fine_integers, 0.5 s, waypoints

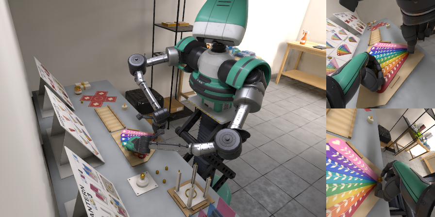R 296 -96 25, 1 1 -100, -47 -88 -1, 12, tips 17 28 106, 18 66 108, 7 44 74, -10 40 66, -22 39 60. L 421 -34 11, -27 -22 -94, -19 97 -17, 0, tips 17 -38 106, 19 -56 108, 6 -43 74, -10 -40 66, -21 -39 60. Base. Camera 800 743 747, -47 -73 -49, -86 51 6
29642,-9630,2534,-30383,7556,-65,1200,1679,2766,10620,1768,6575,10759,661,4356,7415,-986,4032,6579,-2156,3925,5973,42141,-3399,1130,2367,-28210,2877,0,1735,-3803,10572,1864,-5568,10772,582,-4344,7419,-978,-4049,6634,-2126,-3881,5975,0,0,0

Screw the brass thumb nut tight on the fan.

29652,-9783,2620,-30340,7833,-108,391,1679,3266,10620,1765,5931,10767,661,4360,7429,-989,4041,6573,-2102,3896,5974,42101,-3369,820,2361,-28197,2865,59,1669,-3414,10762,1839,-5600,10785,565,-4345,7344,-980,-4051,6644,-2049,-3881,5897,3,1,-1
